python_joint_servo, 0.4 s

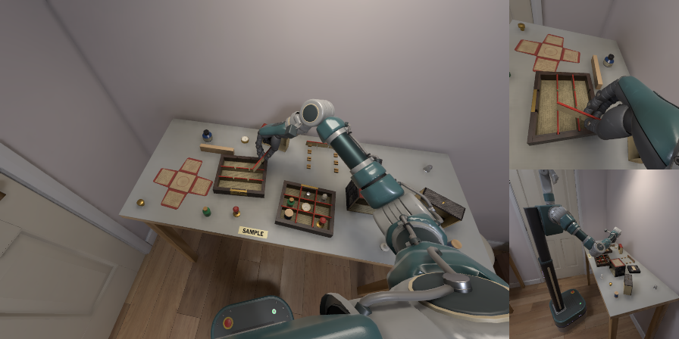R joints 31 36 -26 88 74 -73 -18, 548 -138 100, -21 24 -95, 74 68 1, 0, tips 15 39 125, 24 54 125, 6 53 125, -10 41 62, -21 39 56. Torso joints 777. Base. Camera 123 -19 667, 55 -11 -83, -20 -98 0
arm.servo_j([0.535, 0.635, -0.456, 1.543, 1.284, -1.269, -0.306])
arm.gripper.move(0.000)
arm.move_thumb(0.015, 0.039, 0.125)
arm.move_index(0.024, 0.054, 0.125)
arm.move_middle(0.006, 0.053, 0.125)
arm.move_ring(-0.010, 0.041, 0.062)
arm.move_little(-0.021, 0.039, 0.056)
torso.move(0.777)
base.move(0.000, 0.000, 0.000)

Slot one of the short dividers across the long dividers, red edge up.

arm.servo_j([0.669, 0.498, -0.579, 1.409, 1.323, -1.383, -0.516])
arm.move_thumb(0.016, 0.044, 0.123)
arm.move_index(0.024, 0.051, 0.125)
arm.move_middle(0.006, 0.050, 0.124)
